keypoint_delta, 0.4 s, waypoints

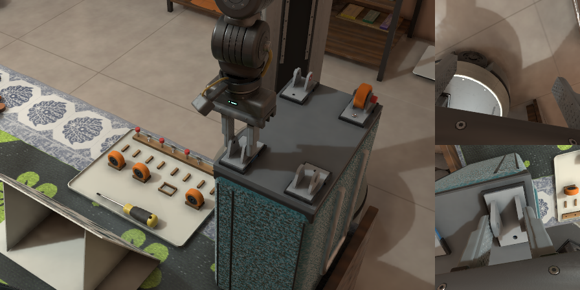R 39 638 686, 2 100 -3, -84 3 54, 35. L 791 887 1334, -1 100 0, 31 0 -95, 110. Base. Camera 1560, 0 68 73, 100 0 0

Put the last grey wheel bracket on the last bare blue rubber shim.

R505501498464502522523499483 L499499500501501500501501500 B500500500
